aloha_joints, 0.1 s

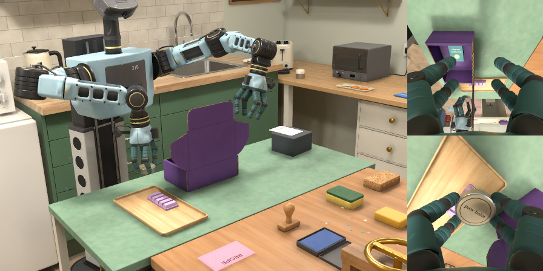R joints 115 58 -119 112 -82 75 110, 456 -238 113, 5 3 -100, -50 87 0, 40, tips 19 -28 131, 19 29 131, -19 29 131, -19 -28 131. L joints 113 21 -117 53 -42 84 12, 589 121 221, -8 -33 -94, 97 -23 0, 50, tips 19 33 131, 19 -33 131, -19 -33 131, -19 33 131. Torso joints 646. Base. Camera 1486 -1147 653, -62 72 -31, 76 65 -4
[1.965, 0.358, -2.050, 0.917, -0.738, 1.467, 0.207, 0.45, 0.019, 0.033, 0.131, 0.019, -0.033, 0.131, -0.019, -0.033, 0.131, -0.019, 0.033, 0.131, 2.012, 1.006, -2.085, 1.956, -1.430, 1.305, 1.924, 0.36, 0.019, -0.028, 0.131, 0.019, 0.029, 0.131, -0.019, 0.029, 0.131, -0.019, -0.028, 0.131, 0.646, 0.000, 0.000, 0.000]

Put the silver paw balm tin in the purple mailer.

[1.964, 0.358, -2.050, 0.916, -0.739, 1.466, 0.207, 0.45, 0.019, 0.033, 0.131, 0.019, -0.033, 0.132, -0.019, -0.033, 0.132, -0.019, 0.033, 0.132, 2.013, 0.970, -2.068, 2.074, -1.427, 1.295, 1.856, 0.23, 0.019, -0.018, 0.128, 0.019, 0.012, 0.126, -0.019, 0.012, 0.126, -0.019, -0.012, 0.126, 0.646, 0.000, 0.000, 0.000]
